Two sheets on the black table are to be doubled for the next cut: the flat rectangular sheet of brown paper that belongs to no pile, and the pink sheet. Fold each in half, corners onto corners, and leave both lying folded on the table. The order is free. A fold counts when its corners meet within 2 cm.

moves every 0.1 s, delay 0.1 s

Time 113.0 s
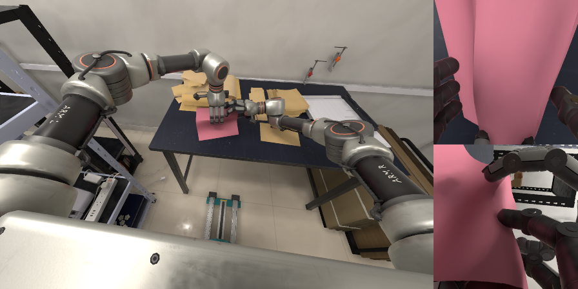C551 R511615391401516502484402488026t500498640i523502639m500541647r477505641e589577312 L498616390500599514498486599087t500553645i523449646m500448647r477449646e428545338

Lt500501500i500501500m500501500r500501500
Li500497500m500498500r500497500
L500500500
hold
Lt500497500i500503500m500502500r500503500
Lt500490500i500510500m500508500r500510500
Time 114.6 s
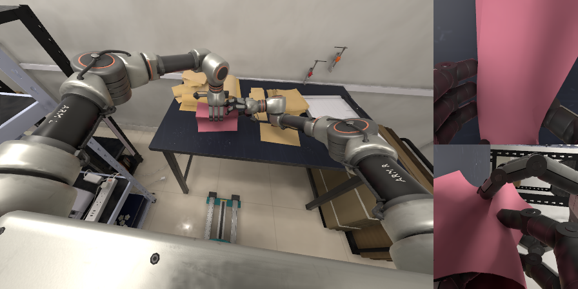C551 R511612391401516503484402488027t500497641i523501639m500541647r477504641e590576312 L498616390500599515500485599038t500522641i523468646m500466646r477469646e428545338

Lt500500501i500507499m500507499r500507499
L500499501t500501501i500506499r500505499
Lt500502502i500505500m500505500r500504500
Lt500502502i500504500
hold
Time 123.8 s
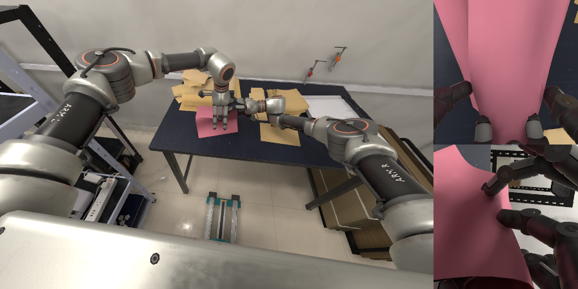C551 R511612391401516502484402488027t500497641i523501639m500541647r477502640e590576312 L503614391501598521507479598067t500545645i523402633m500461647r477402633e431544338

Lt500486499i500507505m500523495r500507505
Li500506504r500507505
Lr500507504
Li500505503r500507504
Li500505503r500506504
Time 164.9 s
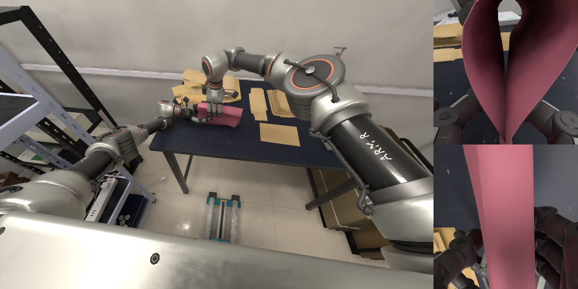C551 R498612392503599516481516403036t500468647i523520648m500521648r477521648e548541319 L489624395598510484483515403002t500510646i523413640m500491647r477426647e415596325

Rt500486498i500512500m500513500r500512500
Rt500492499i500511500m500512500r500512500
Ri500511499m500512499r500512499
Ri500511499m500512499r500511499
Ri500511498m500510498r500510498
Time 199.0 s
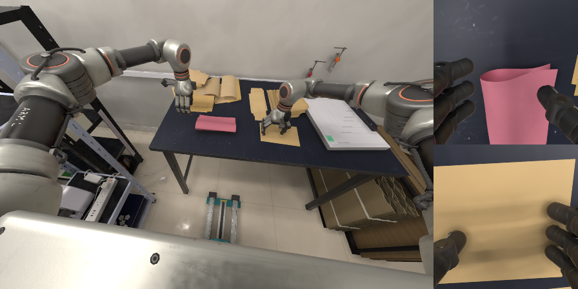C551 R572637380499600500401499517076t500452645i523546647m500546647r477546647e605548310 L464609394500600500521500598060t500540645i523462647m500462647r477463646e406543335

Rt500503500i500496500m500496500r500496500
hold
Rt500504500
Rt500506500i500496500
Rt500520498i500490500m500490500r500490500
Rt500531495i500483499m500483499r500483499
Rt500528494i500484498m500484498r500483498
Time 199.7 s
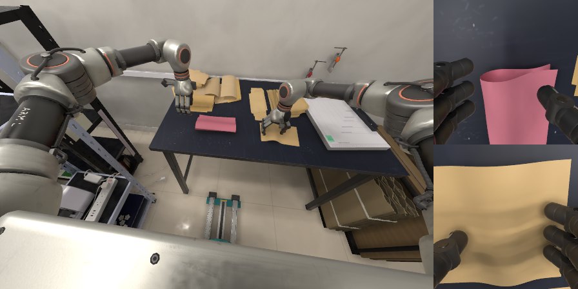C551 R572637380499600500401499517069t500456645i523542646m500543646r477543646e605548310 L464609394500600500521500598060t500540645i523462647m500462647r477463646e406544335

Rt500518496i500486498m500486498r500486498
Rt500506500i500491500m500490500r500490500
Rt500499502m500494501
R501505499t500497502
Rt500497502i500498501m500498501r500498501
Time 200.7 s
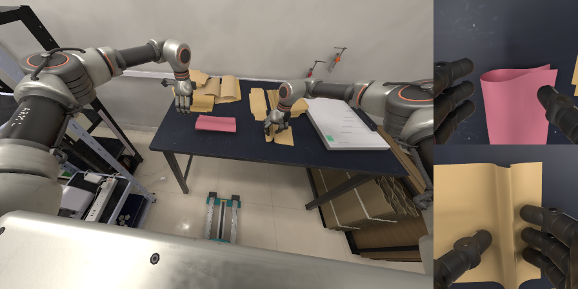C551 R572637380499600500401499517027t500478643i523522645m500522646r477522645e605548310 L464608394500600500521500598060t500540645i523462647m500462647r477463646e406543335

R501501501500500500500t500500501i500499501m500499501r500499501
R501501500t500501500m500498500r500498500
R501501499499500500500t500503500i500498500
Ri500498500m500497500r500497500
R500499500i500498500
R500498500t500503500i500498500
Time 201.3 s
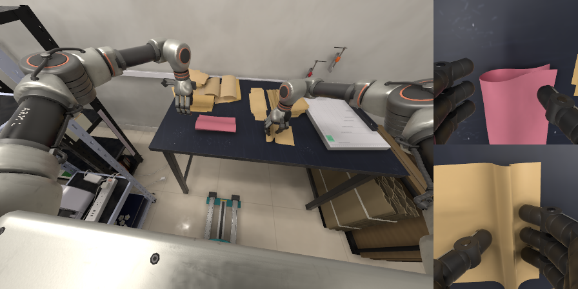C551 R572637379499600500401499517025t500478644i523521646m500521646r477521646e605548310 L464609394500600500521500598060t500540645i523462647m500462647r477463646e406543335

R500497500i500498500m500498500r500498500
R500496500t500503500i500498500m500498500r500498500
R500496500i500498500m500497500r500498500
R500496500t500503499i500498500r500498500
Rt500503499i500497500r500498500
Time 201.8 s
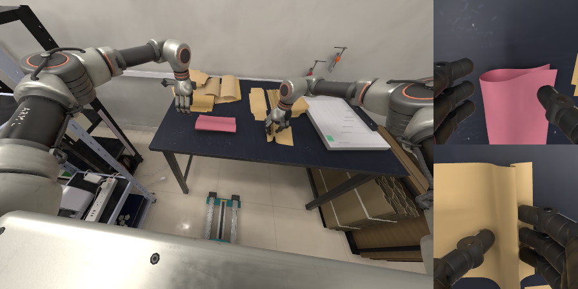C551 R572635379499600500401499517020t500481644i523518646m500518646r477518646e606546310 L464609394500600500521500598060t500540645i523462647m500462647r477463646e406543334

R500499500m500498500r500498500
Rr500498500
Rt500502500m500498500
Rt500501500
hold
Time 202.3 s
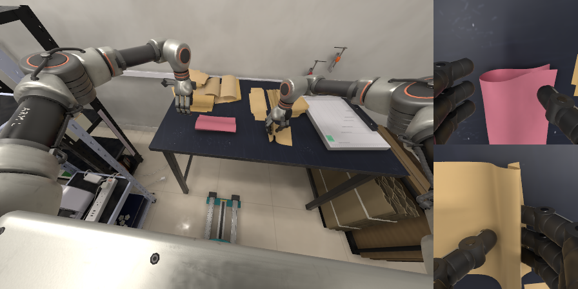C551 R572634379499600500401499517015t500483644i523515646m500516646r477516646e606546309 L464609394500600500521500598060t500540645i523462647m500462647r477463646e406543334

R500500500t500500501
Rt500497501i500503500m500503500r500502500
Rt500486502i500514502m500514502r500514502
Rt500474501i500524501m500524501r500524501
Rt500473500i500527500m500524500r500525500
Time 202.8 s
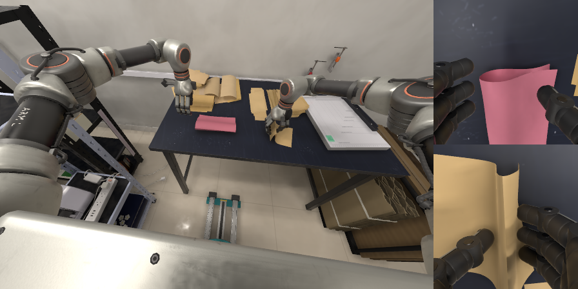C551 R572634379499600500401500517036t500472646i523527648m500526648r477527648e606546309 L464609394500600500521500598060t500540645i523462647m500462647r477463646e406543334

Rt500479499m500520499r500519499
R500499500t500489499
R500497500
R500494500
R500491500
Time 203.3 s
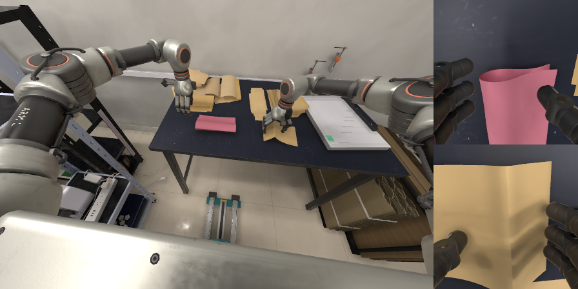C551 R572633379499600500401500517075t500453645i523545647m500546647r477545647e606545309 L464609394500600500521500598060t500540645i523462647m500462647r477463646e406543334

R500488500
R500486500
R500485500
R504484500
R509480499
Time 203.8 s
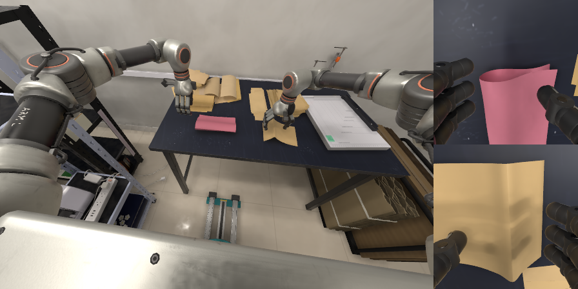C551 R573625379499600500401500517075t500453645i523546647m500546647r477545647e607541308 L464609394500600500521500598060t500540645i523462647m500462647r477463646e406543334

R518480496
R529486494
R532492494
R527497495
R517499497500500500500
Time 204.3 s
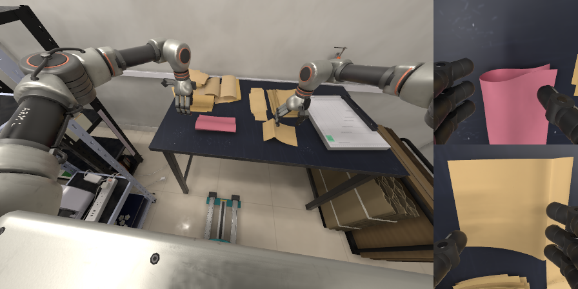C551 R585618377499600500401499517075t500453645i523546647m500546647r477545647e614537303 L464609394500600500521500598060t500540645i523462647m500462647r477463646e406543335

R507499499
hold
hold
hold
R498512500500502500500
R497523500500503500500
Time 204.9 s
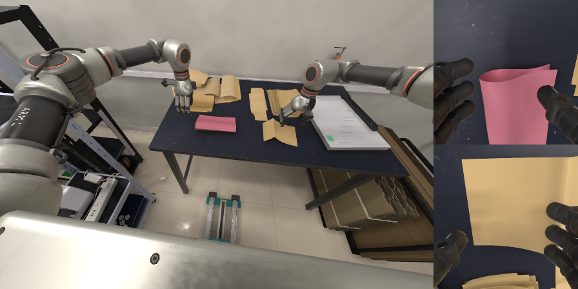C551 R588618376499600500401499517075t500453645i523546647m500546647r477545647e617537301 L464609394500600500521500598060t500540645i523462647m500462647r477463646e406543334

R498526500
R500525500
R501522500
R500518500
R500516499
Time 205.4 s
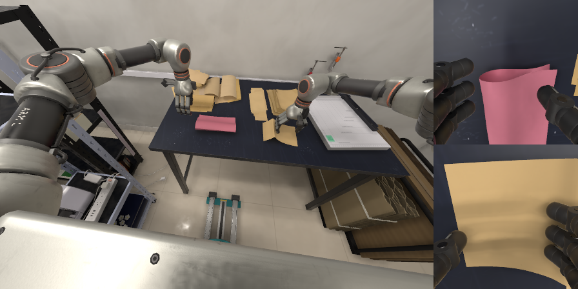C551 R588631376499600500402499520075t500453645i523546647m500546647r477545647e615544303 L464609394500600500521500598060t500540645i523462647m500462647r477463646e406543334

R500513500
R500511500
R500509500
R500506500
hold
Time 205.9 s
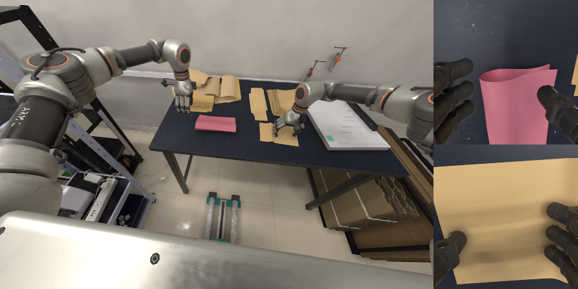C551 R588637376499600500402499519075t500453645i523546646m500546647r477546646e615548304 L464609394500600500521500598060t500540645i523462647m500462647r477463646e406543335

Rr500501500
hold
Rt500503500i500497500m500497500r500497500
Rt500506500
R500506500t500516499i500492500m500492500r500492500
Rt500526496i500487499m500487499r500487499
Rt500525496i500486499m500486499r500487499
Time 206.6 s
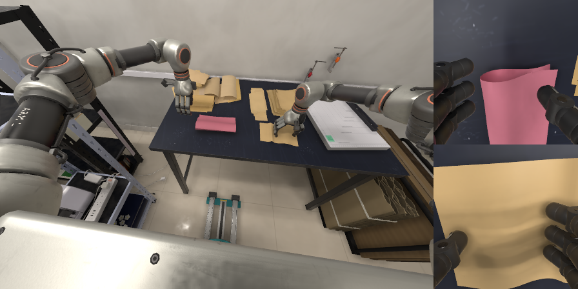C551 R587637377499600501402499520066t500459644i523542646m500542646r477542646e615548304 L464609394500600500521500598060t500540645i523462647m500462647r477463646e406544335

Rt500516497i500488499m500489499r500489499
Rt500506500i500491500m500491500r500492500
R501506499t500501502r500494501
Rt500498502i500496501m500496501
hold
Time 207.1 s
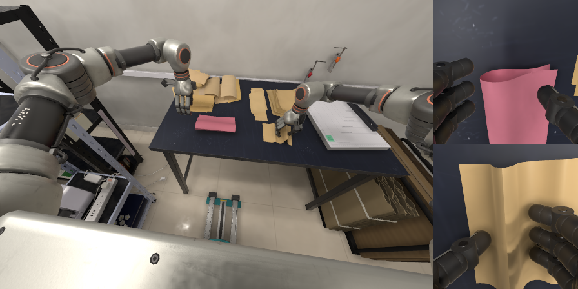C551 R587637377498600501402498520035t500477642i523529645m500529645r477529645e615548304 L464609394500600500521500598060t500540645i523462647m500462647r477463646e406543335

Rm500498501
Rt500497502
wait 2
R501501500t500500501i500497500m500497500r500497500
R502501500499500498500t500504500i500496500m500495500r500495500
R501501500t500507498i500495499m500494499r500495499
R501500499t500507498i500495499m500495499r500495499
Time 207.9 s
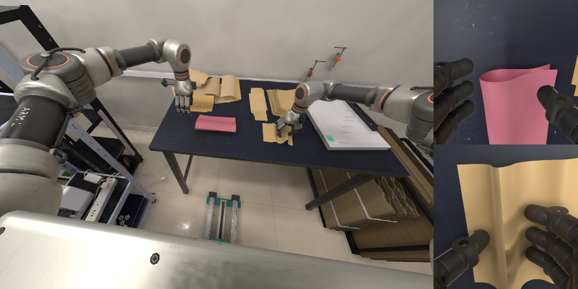C551 R587637376500600500402500520030t500477644i523524646m500525646r477524646e614547304 L464609394500600500521500598060t500540645i523462647m500462647r477463646e406543334

R501498499t500507498i500495499m500495499r500495499
R500497500i500496500
R500496500m500497500r500497500
R500496500t500503500i500497500m500497500r500497500
R500496500t500503500i500497500m500497500r500497500
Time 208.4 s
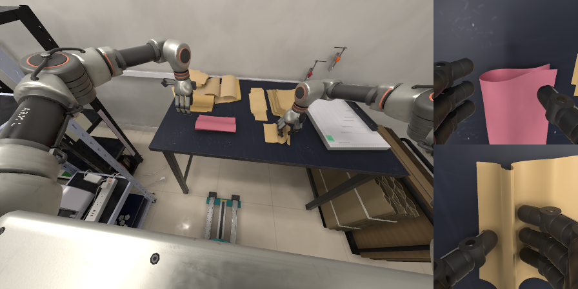C551 R588635376501600500402501520018t500484642i523519645m500519645r477519645e615546304 L464609394500600500521500598060t500540645i523462647m500462647r477463646e406543334

R500497500t500503500i500497500r500497500
R500498500t500503500i500497500m500497500r500497500
Rt500503500i500497500r500497500
Rt500503500i500497500m500497500r500497500
Rt500504499i500497500r500497500
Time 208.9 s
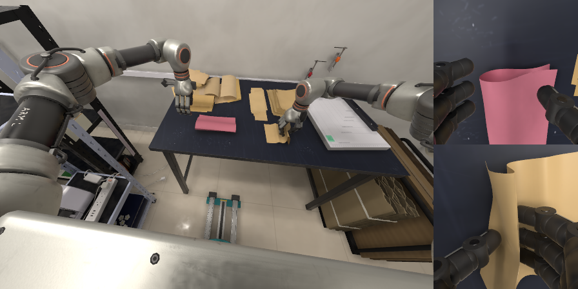C551 R588634376501600500402501520010t500487642i523515645m500515645r477515645e615546304 L464609394500600500521500598060t500540645i523462647m500462647r477463646e406543334

R500500500i500497500m500497500r500497500
Rt500504499
Ri500497500m500497500r500497500
Rt500502500i500498500m500499500r500498500
R500500501500500501500t500489504i500511503m500511503r500510503
Rt500464506i500534504m500531505r500533504
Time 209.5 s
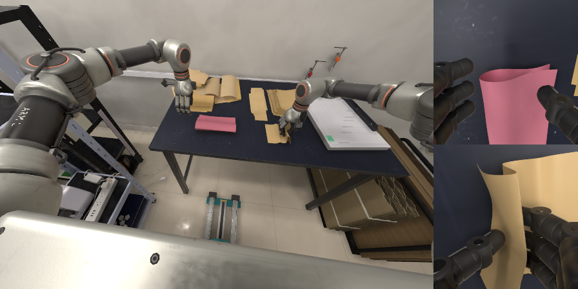C551 R588634376500600500402500519004t500490642i523512646m500512645r477512646e615546304 L464609394500600500521500598060t500540645i523462647m500462647r477463646e406543334

Rt500452504i500544502m500540503r500544502
Rt500452498m500539498
R500499500t500469496i500523496r500524496
R500498499t500484497i500512497r500512497
R500496500t500494499
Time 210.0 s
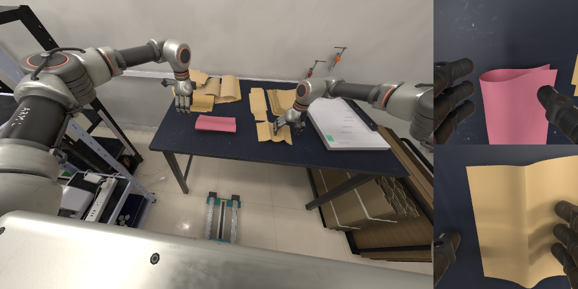C551 R588634376500600500402500520102t500439645i523558648m500559647r477558648e615546303 L464609394500600500521500598060t500540645i523462647m500462647r477463646e406543334

R500493500
R500484500
R499476500m500501500
R496475500
R492479501
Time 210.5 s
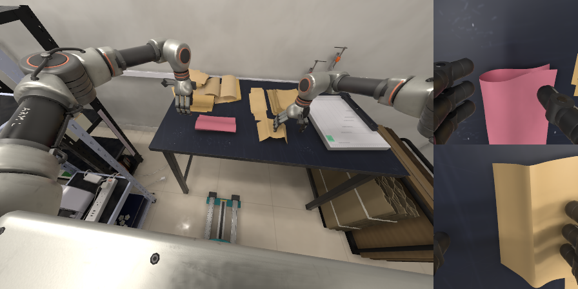C551 R587626376500600500402500519109t500435645i523562646m500562647r477562647e616541302 L464609394500600500521500598060t500540645i523462647m500462647r477463646e406543334

R484484503t500501500
R477488505t500501500
R477493504
R483497503
R491500502
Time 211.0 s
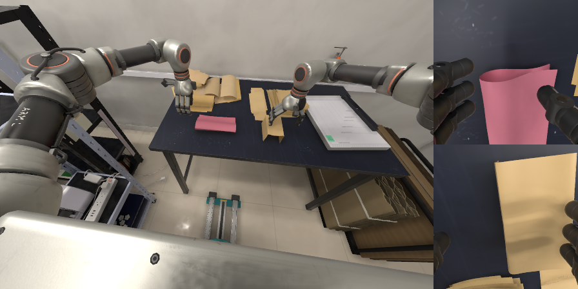C552 R577619378500600500402500519109t500436645i523562646m500562647r477562647e611538306 L464609394500600500521500598060t500540645i523462647m500462647r477463646e406543334

R498501501500501501500
R500500500
R500500500500500500500
R499500500t500503500i500497500m500497500r500497500
R493502503500499500500t500505500i500495500m500495500r500495500
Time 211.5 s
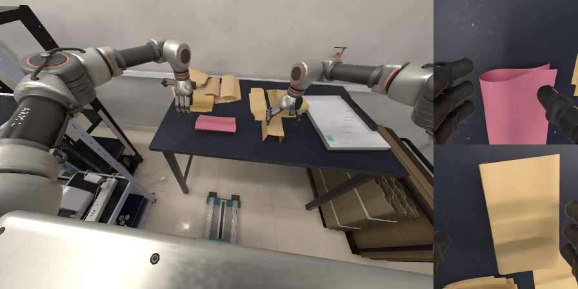C551 R576619378499600500402499520109t500436645i523562646m500562647r477562647e610538306 L464609394500600500521500598060t500540645i523462647m500462647r477463646e406543334

R487506505500498500500i500495500m500495500r500495500
R487513505500497499500i500495500m500495500r500496500
R490518504t500502500i500497500m500497500
R494517502500498500500t500502500
R499513501t500501500i500498500m500498500r500498500
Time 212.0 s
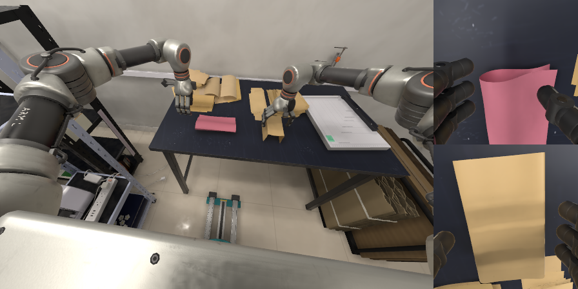C551 R571624380500600500401500517098t500441645i523556646m500556646r477556647e606542309 L464609394500600500521500598060t500540645i523462647m500462647r477463646e406543334

R500508500t500507501i500495501m500495501r500495501
Rt500501500i500499500m500499500r500499500
Ri500501500m500501500r500501500
hold
Rt500501500i500497500m500498500r500498500
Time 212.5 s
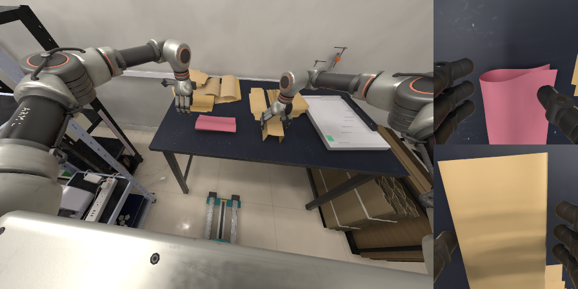C551 R570627381500600500401500516094t500443645i523554647m500555647r477555647e605544310 L464609394500600500521500598060t500540645i523462647m500462647r477463646e406543334

Rt500508500i500491500m500491500r500491500
Rt500512500i500488500m500488500r500488500
Rt500511500i500488500m500488500r500488500
Rt500508500i500489500m500489500r500488500
Rt500505500i500495500m500495500r500495500
Rt500506500i500495500m500495500r500495500
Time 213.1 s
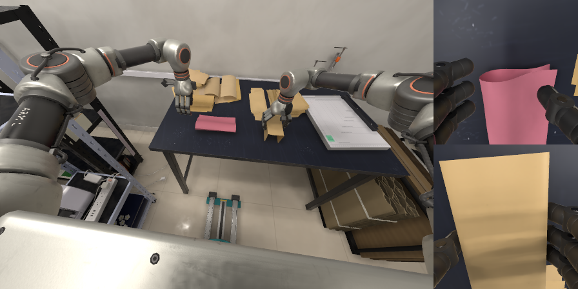C551 R570627381500600500401500516068t500454645i523539647m500539647r477539647e605544310 L464609394500600500521500598060t500540645i523462647m500462647r477463646e406543334

Rt500507500
Rt500501500i500496500m500496500r500496500
Rt500507499i500492499m500492499r500492499
Rt500513498i500489499m500489499r500489499
Rt500514498i500490499m500490499r500490499
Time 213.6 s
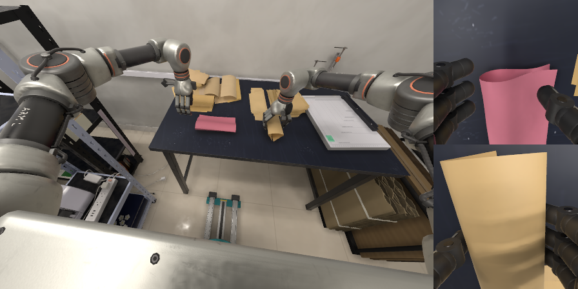C551 R570627381500600500401500516055t500460645i523533646m500533646r477533646e605544310 L464609394500600500521500598060t500540645i523462647m500462647r477463646e406543334

Rt500510498i500492499m500492499r500492499
Ri500494500m500494500r500494500
Rt500501500i500495500r500495500
hold
Rt500499501m500498500
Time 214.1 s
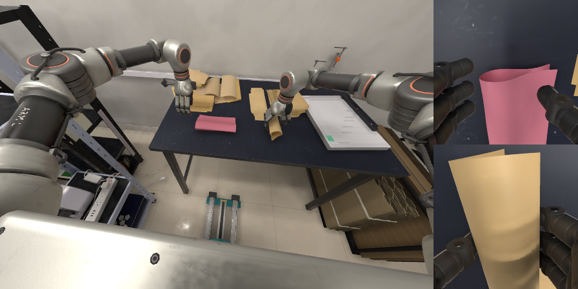C551 R570627381500600500401500516034t500471643i523523646m500523646r477523646e605544310 L464609394500600500521500598060t500540645i523462647m500462647r477463646e406543334

Rt500499501
Rt500499501i500499501
Ri500500501r500500501
Rm500500501
hold
Ri500499500r500499500
Rm500499500
hold
Rt500502500i500498500m500498500r500498500
Rt500506499i500496499m500496499r500496499
Rt500512497i500493498m500494498r500493498
Rt500515496i500492498m500492498r500492498
Rt500513496i500493498m500493498r500493498
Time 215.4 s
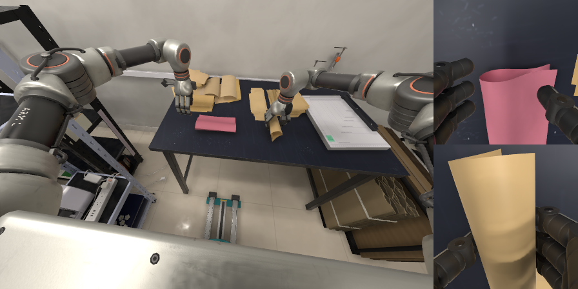C551 R570627381500600500401500516024t500475643i523517646m500517645r477517646e605544310 L464609394500600500521500598060t500540645i523462647m500462647r477463646e406543334

Rt500510498i500494499m500494499r500494499
Rt500507499i500494499m500495499r500494499
Rt500505499i500495499m500495499r500495499
Rt500505499i500495499m500495499r500495499
Ri500496500m500496500r500496500
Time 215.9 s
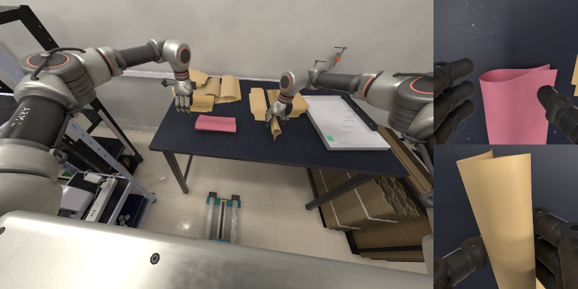C551 R570627381500600500401500516005t500487641i523509644m500509644r477509644e605544310 L464609394500600500521500598060t500540645i523462647m500462647r477463646e406543334

Rt500504499i500496500m500496500r500496500
Rt500504499r500496500
Rt500505499i500496499m500496499r500496499
Rr500496499
Rt500505499i500496499m500496499
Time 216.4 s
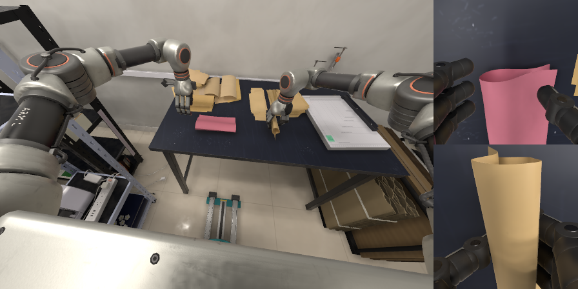C551 R570627381500600500401500516000t500489641i523505644m500506645r477506645e605544310 L464609394500600500521500598060t500540645i523462647m500462647r477463646e406543334

Rt500506498r500496499
Rm500495499
Ri500496499r500495499
Rt500507498
Rt500506498
R500500500500499500500t500495502i500509502m500508502r500508502
R500501500t500473504i500528504m500524504r500528503
Rt500459503i500544502m500541502r500544501
R501501500t500458501i500536501m500535501r500536501
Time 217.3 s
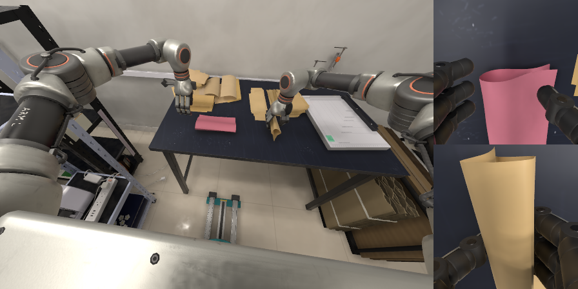C551 R570628381500600500401500515024t500477645i523520648m500519648r477520648e605544310 L464609394500600500521500598060t500540645i523462647m500462647r477463646e406543334

R500501500t500469498i500525498m500528498r500526498
R500502500t500486498i500513498m500516498r500513498
Rt500496499
R500501500m500503499
hold
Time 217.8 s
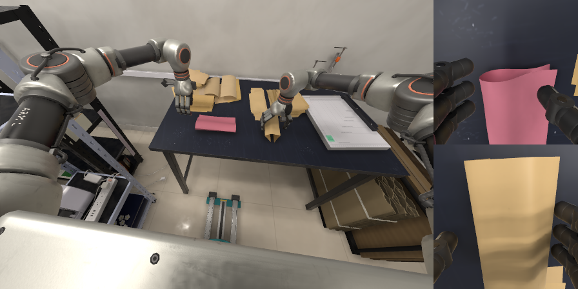C551 R570628381500600500401500515093t500444645i523553647m500554647r477553647e605544310 L464609394500600500521500598060t500540645i523462647m500462647r477463646e406543334

hold
hold
hold
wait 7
R500499500
hold
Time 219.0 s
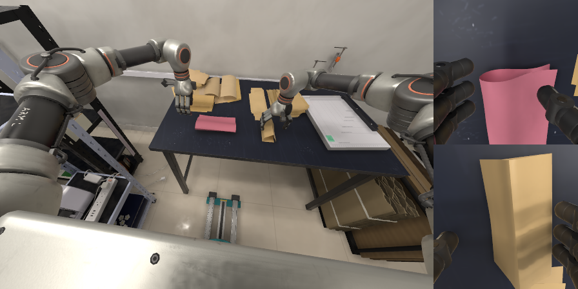C551 R570628381500600500401500515092t500444645i523553647m500554647r477554647e605544310 L464609394500600500521500598060t500540645i523462647m500462647r477463646e406543334

R500499500
R500499500
R500498500
hold
R500499500
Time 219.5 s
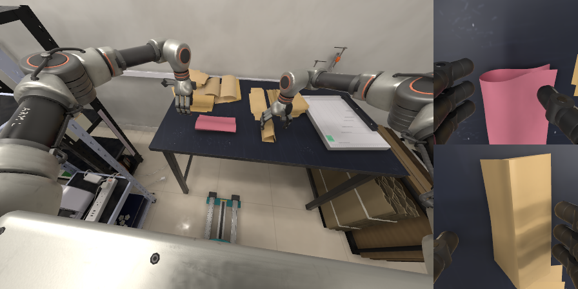C551 R570628381500600500401500515092t500444645i523553647m500554647r477554647e605544310 L464609394500600500521500598060t500540645i523462647m500462647r477463646e406543334

R500499500
R500498500
hold
hold
hold
R500500500501500502500t500508500i500495500m500495500r500494500
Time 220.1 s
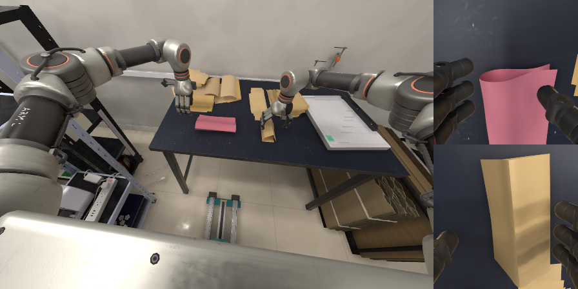C551 R570627381500600500401500515092t500444645i523553647m500554647r477554647e605544309 L464609394500600500521500598060t500540645i523462647m500462647r477463646e406543334

R499500501501500505500t500513500i500489500m500489500r500489500
R499500500501500506500t500513500i500488500m500488500r500488500
R500500500501500506500t500508500i500488500m500488500r500488500
R499500500501500506500t500505500i500488500m500488500r500488500
R499501500501500507500t500504500i500488500m500488500r500488500
